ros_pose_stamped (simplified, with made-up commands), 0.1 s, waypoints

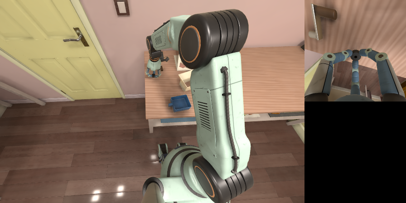R 549 170 49, 7 1 -100, -97 22 -7, 22, tips 0 -17 146, 17 10 146, -18 11 146. Base. Camera 37 208 620, 45 -2 -89, -5 -100 0
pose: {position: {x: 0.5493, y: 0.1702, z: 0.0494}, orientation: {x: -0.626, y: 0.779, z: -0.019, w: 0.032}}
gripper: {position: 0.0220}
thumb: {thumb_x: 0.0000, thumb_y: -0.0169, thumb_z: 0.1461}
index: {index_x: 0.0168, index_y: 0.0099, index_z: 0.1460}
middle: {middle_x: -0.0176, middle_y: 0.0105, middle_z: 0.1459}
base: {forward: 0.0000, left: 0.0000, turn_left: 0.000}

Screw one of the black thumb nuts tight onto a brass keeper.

pose: {position: {x: 0.5290, y: 0.1052, z: 0.0997}, orientation: {x: -0.561, y: 0.817, z: -0.062, w: 0.120}}
gripper: {position: 0.0070}
thumb: {thumb_x: 0.0000, thumb_y: -0.0047, thumb_z: 0.1403}
index: {index_x: 0.0015, index_y: 0.0011, index_z: 0.1376}
middle: {middle_x: -0.0024, middle_y: 0.0007, middle_z: 0.1375}
base: {forward: -0.0002, left: 0.0000, turn_left: 0.000}
